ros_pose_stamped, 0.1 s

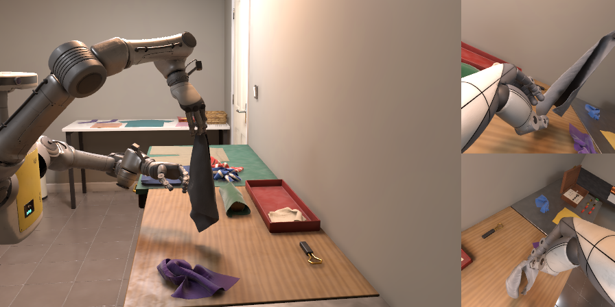R 648 -69 375, 20 24 -95, 30 -94 -18, 0, tips 18 46 135, 26 54 136, 8 52 136, -11 52 132. L 576 38 173, 24 -89 -38, -97 -22 -10, 28, tips 15 -28 134, 25 -73 136, 7 -73 135, -11 -73 132. Base. Camera 577 -1319 571, 13 97 -21, 99 -13 1
right_pose: {position: {x: 0.6481, y: -0.0695, z: 0.3751}, orientation: {x: -0.977, y: -0.141, z: -0.116, w: 0.107}}
right_gripper: {position: 0.0000}
right_thumb: {thumb_x: 0.0178, thumb_y: 0.0464, thumb_z: 0.1347}
right_index: {index_x: 0.0262, index_y: 0.0537, index_z: 0.1356}
right_middle: {middle_x: 0.0083, middle_y: 0.0516, middle_z: 0.1360}
right_ring: {ring_x: -0.0115, ring_y: 0.0515, ring_z: 0.1316}
left_pose: {position: {x: 0.5759, y: 0.0384, z: 0.1729}, orientation: {x: 0.631, y: -0.540, z: 0.460, w: 0.315}}
left_gripper: {position: 0.0284}
left_thumb: {thumb_x: 0.0149, thumb_y: -0.0284, thumb_z: 0.1340}
left_index: {index_x: 0.0245, index_y: -0.0730, index_z: 0.1357}
left_middle: {middle_x: 0.0066, middle_y: -0.0729, middle_z: 0.1349}
left_ring: {ring_x: -0.0111, ring_y: -0.0734, ring_z: 0.1317}
base: {forward: 0.0000, left: 0.0000, turn_left: 0.000}

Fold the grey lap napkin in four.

right_pose: {position: {x: 0.6481, y: -0.0694, z: 0.3751}, orientation: {x: -0.977, y: -0.140, z: -0.116, w: 0.107}}
right_thumb: {thumb_x: 0.0220, thumb_y: 0.0788, thumb_z: 0.1188}
right_index: {index_x: 0.0202, index_y: 0.0351, index_z: 0.1265}
right_middle: {middle_x: 0.0058, middle_y: 0.0411, middle_z: 0.1300}
right_ring: {ring_x: -0.0115, ring_y: 0.0520, ring_z: 0.1316}
left_pose: {position: {x: 0.5729, y: 0.0220, z: 0.1706}, orientation: {x: 0.644, y: -0.533, z: 0.467, w: 0.288}}
left_thumb: {thumb_x: 0.0150, thumb_y: -0.0282, thumb_z: 0.1338}
left_index: {index_x: 0.0245, index_y: -0.0729, index_z: 0.1357}
left_middle: {middle_x: 0.0066, middle_y: -0.0731, middle_z: 0.1350}
base: {forward: 0.0001, left: 0.0001, turn_left: 0.000}
